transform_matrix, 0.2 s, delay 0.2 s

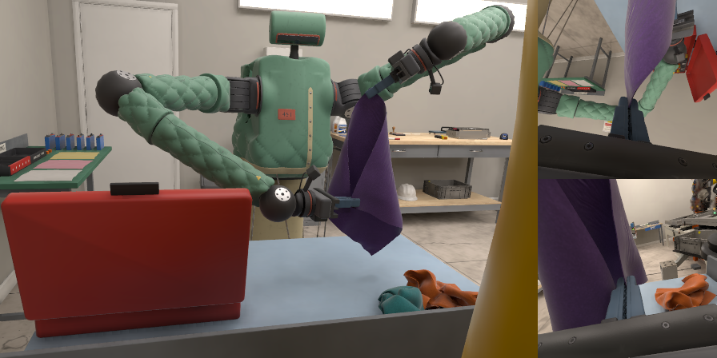R 712 -8 225, -11 99 -4, 99 10 -1, 2. L 666 34 497, -34 -71 -62, 88 -47 5, 2. Base. Camera 1623 -450 504, -95 23 -22, 22 97 4
right matrix: 0.004 0.994 -0.105 0.712 0.039 0.105 0.994 -0.008 0.999 -0.008 -0.038 0.225; gripper: 0.002
left matrix: 0.320 0.884 -0.341 0.666 0.532 -0.466 -0.707 0.034 -0.784 0.045 -0.619 0.497; gripper: 0.002
base: 0.000 0.000 0.000

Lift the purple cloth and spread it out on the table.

right matrix: -0.003 0.994 -0.105 0.717 0.075 0.105 0.992 -0.024 0.997 -0.005 -0.075 0.229; gripper: 0.000
left matrix: 0.503 0.734 -0.456 0.671 0.489 -0.677 -0.551 0.037 -0.713 0.054 -0.699 0.493; gripper: 0.000
